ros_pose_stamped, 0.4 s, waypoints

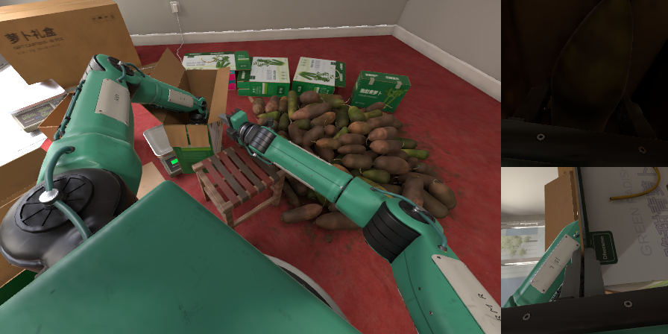R 506 483 406, 18 97 -14, 14 -16 -98, 2. L 487 635 163, -25 -21 -94, 63 -78 1, 70. Camera 109 47 838, 50 40 -77, 62 -78 0
right_pose: {position: {x: 0.5059, y: 0.4835, z: 0.4060}, orientation: {x: -0.754, y: 0.006, z: -0.112, w: 0.648}}
right_gripper: {position: 0.0018}
left_pose: {position: {x: 0.4867, y: 0.6350, z: 0.1628}, orientation: {x: 0.930, y: 0.328, z: -0.158, w: 0.060}}
left_gripper: {position: 0.0702}

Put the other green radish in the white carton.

right_pose: {position: {x: 0.5062, y: 0.4830, z: 0.4060}, orientation: {x: -0.753, y: 0.005, z: -0.110, w: 0.649}}
right_gripper: {position: 0.0000}
left_pose: {position: {x: 0.4885, y: 0.6360, z: 0.1656}, orientation: {x: 0.930, y: 0.328, z: -0.158, w: 0.059}}
left_gripper: {position: 0.0604}
